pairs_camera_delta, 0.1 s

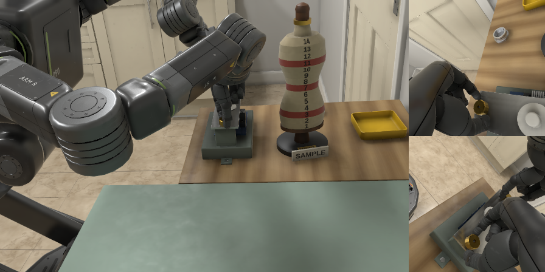R 42 -38 939, 10 87 48, -21 -45 87, 14, tips 15 27 124, 15 67 125, 6 44 74, -10 41 66, -21 39 59. L 60 -115 1073, 10 87 48, -84 33 -42, 15, tips 15 -26 124, 15 -68 126, 7 -44 74, -10 -40 66, -21 -39 59. Base. Camera 518, -10 -87 -48

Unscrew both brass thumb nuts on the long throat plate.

R: position x=-1 y=-1 z=+0 rotation rx=+2.9 ry=+24.4 rz=+13.5 grip=+1 thumb thumb_x=+0 thumb_y=+0 thumb_z=+0 index index_x=+0 index_y=+0 index_z=+0 middle middle_x=+0 middle_y=-1 middle_z=-1 little little_x=-1 little_y=+0 little_z=+0 | L: position x=-1 y=-1 z=-1 rotation rx=+2.9 ry=+24.4 rz=+13.5 grip=-1 thumb thumb_x=+0 thumb_y=+0 thumb_z=+0 index index_x=+0 index_y=+1 index_z=+0 middle middle_x=+0 middle_y=+0 middle_z=+0 little little_x=+0 little_y=+0 little_z=+0 | base forward=+0 left=+0 turn_left=+0.0
